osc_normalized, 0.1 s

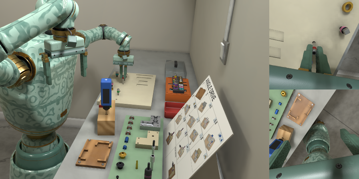R 378 -316 312, 1 0 -100, -53 -84 0, 110. L 341 351 70, 0 0 -100, -98 -17 0, 10. Base. Camera 807 -1031 631, -25 88 -40, 96 29 4

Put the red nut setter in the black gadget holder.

[0.000, 0.000, 0.000, 0.000, 0.000, 0.000, -1.00, 0.026, 0.009, 0.097, 0.000, 0.000, 0.000, 0.99, 0.000, 0.000, 0.000]
